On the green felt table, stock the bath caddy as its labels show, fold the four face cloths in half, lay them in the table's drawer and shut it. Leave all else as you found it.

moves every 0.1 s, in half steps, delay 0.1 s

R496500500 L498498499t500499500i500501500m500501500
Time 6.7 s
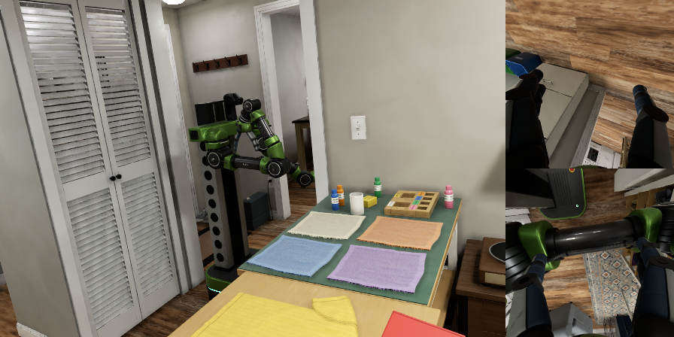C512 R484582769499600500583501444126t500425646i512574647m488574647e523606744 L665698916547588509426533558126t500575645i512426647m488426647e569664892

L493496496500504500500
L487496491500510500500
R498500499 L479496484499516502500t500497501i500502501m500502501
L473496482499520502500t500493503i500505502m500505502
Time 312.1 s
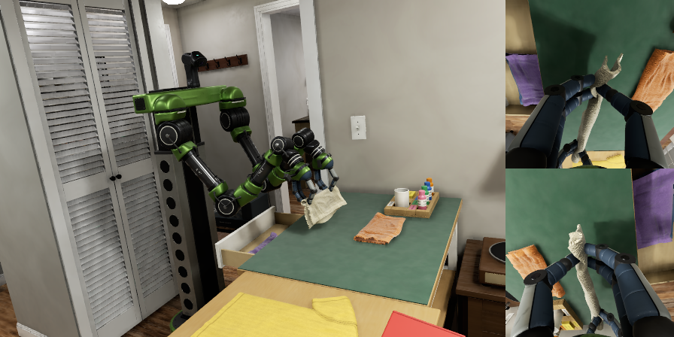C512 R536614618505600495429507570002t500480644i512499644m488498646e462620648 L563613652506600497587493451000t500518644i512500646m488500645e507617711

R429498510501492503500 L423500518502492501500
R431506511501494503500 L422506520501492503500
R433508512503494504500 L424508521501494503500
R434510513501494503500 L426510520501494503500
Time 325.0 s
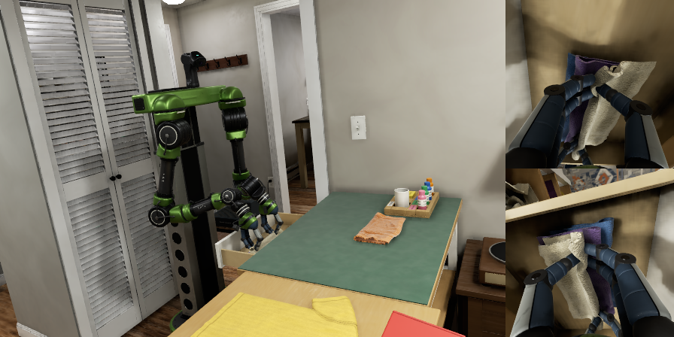C512 R482667638504600496422505562003t500481644i512502645m488501646e385629670 L505666674505600497592495460002t500517644i512498646m488498645e473634763

R489504503t500495501i500522501m500522500 L491504504t500507501i500479500m500479501
R489504503t500498501i500515501m500515500 L489504503t500504501i500486500m500486501
R488502505t500491500i500514500m500514500 L488502505t500510500i500486500m500486500
R488502505i500507500m500508500 L488502505t500507500
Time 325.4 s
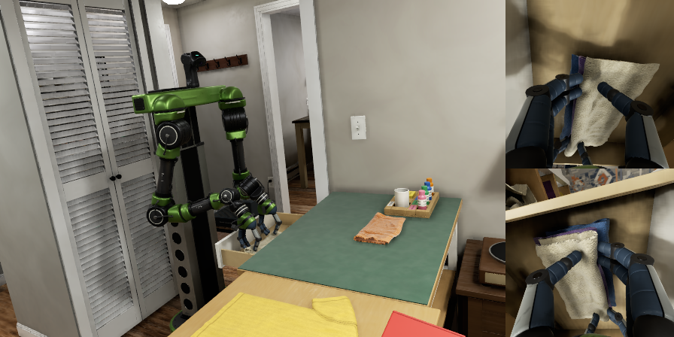C512 R480667639504600496422505562030t500477645i512523646m488523646e383628670 L503666676505600498592495460029t500523645i512477646m488477646e473634764

R486502506m500504500 L486502506m500495500
R483502507 L485502508i500498500
R483502507 L482500509
R483500507 L482500509
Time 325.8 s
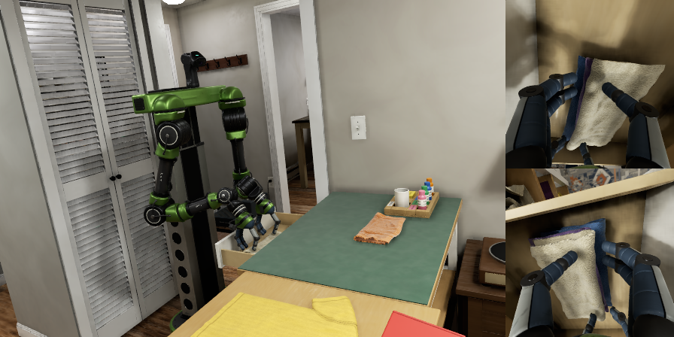C512 R478666641504600497422505562036t500473645i512526646m488526646e379627670 L501666677505600497592495460036t500527645i512474646m488474646e473634766

R485496508 L484496510
R485492508 L485492508
R488486505 L488484505
R493480501 L493480501
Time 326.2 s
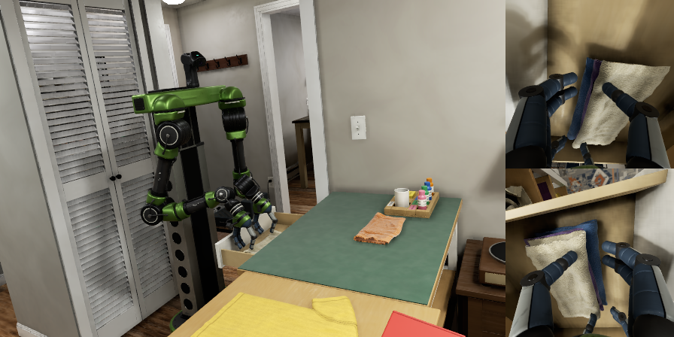C512 R475664643504600496422505562036t500473645i512526646m488526646e376626669 L498663679505600497592495460036t500527645i512474646m488474646e473633768

R499474497 L501474498
R505470494 L505470494
R513468489 L513468489
R517468484 L518470487
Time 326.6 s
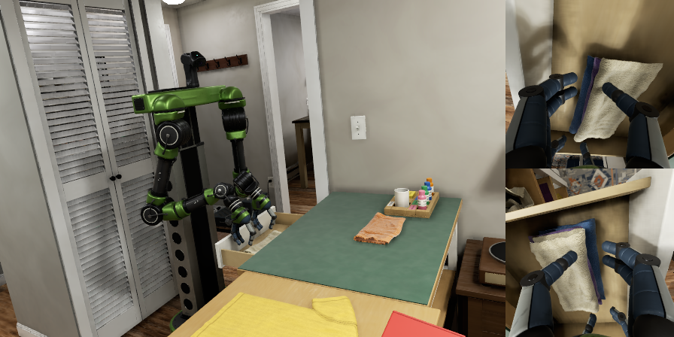C512 R476659642504600497422505562036t500473645i512526646m488526646e378627669 L499658678505600497592495460036t500527645i512474646m488474646e473634765

R514478487 L514478490
hold
hold
hold
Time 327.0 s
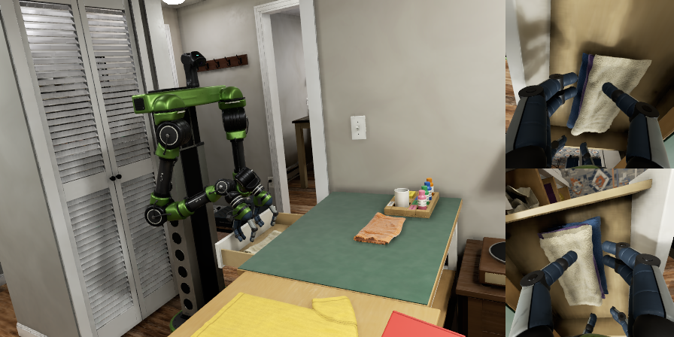C512 R477657641504600497422505562036t500473645i512526646m488526646e381628669 L500656677505600497592495460036t500527645i512474646m488474646e474634763

L502502496
hold
R505496494 L505496494
R513484489 L514484491
R522472484 L523470487
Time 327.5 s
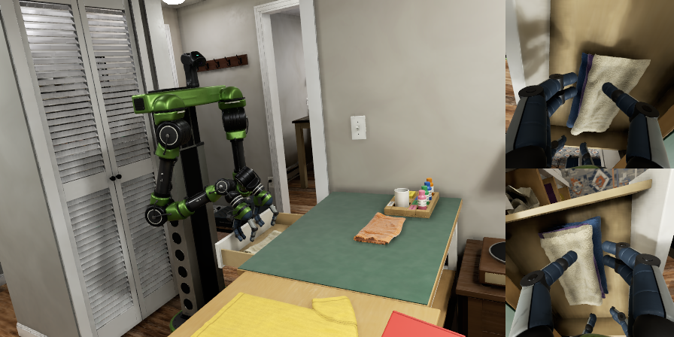C512 R478655641504600496422505562036t500473645i512526646m488526646e383628669 L501655677505600497592495460036t500527645i512474646m488474646e474634762

R531462480 L530460482
R539456477 L539454477
R547450475 L547450475
R554450470 L557450469
